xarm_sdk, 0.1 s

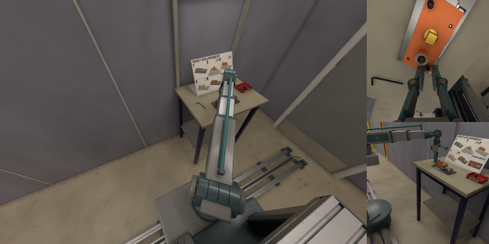R 569 -450 914, 0 0 -100, -88 -48 0, 15. Base. Camera 24 137 1558, 58 -27 -77, -43 -90 0
arm.set_servo_cartesian([569.5, -449.8, 914.1, 180.0, -0.1, -61.3])
arm.set_gripper_position(132)
base.move(0.0, 0.0, 0.0)

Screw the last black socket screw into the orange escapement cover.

arm.set_servo_cartesian([566.4, -453.9, 914.1, 180.0, -0.1, -22.8])
base.move(0.0, -0.2, 0.0)
